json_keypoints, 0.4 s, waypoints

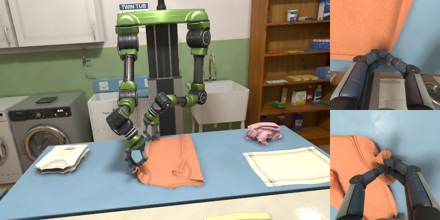R 675 -194 898, 0 -2 -100, -28 -96 2, 0, tips 0 -4 141, 12 6 144, -12 7 144. L 336 -121 878, 0 -4 -100, 1 -100 4, 0, tips 0 8 145, 12 -3 146, -12 -3 145. Base. Camera 1620 -101 1458, -95 5 -31, 7 100 -6
{"right": {"points": [675.3, -191.1, 1018.0, 677.9, -184.2, 897.9, 672.3, -203.4, 898.3], "thumb": [0.0, -4.3, 140.9], "index": [11.5, 6.5, 144.0], "middle": [-11.5, 6.6, 143.9]}, "left": {"points": [336.6, -116.2, 998.0, 336.2, -131.5, 878.5, 336.1, -111.5, 877.7], "thumb": [0.0, 7.7, 144.6], "index": [11.5, -3.1, 145.7], "middle": [-11.5, -3.1, 145.4]}, "base": [0.0, 0.0, 0.000]}

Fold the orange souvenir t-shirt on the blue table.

{"right": {"points": [674.3, -161.1, 1053.9, 675.7, -158.2, 933.5, 672.1, -177.9, 934.7], "thumb": [0.0, 11.3, 132.5], "index": [11.5, -8.5, 137.0], "middle": [-11.5, -8.4, 136.9]}, "left": {"points": [336.4, -98.5, 1009.7, 335.9, -122.7, 891.7, 335.9, -102.8, 889.3], "thumb": [0.0, -17.8, 128.9], "index": [11.5, 15.9, 135.6], "middle": [-11.5, 15.3, 134.4]}, "base": [0.1, 0.1, 0.000]}
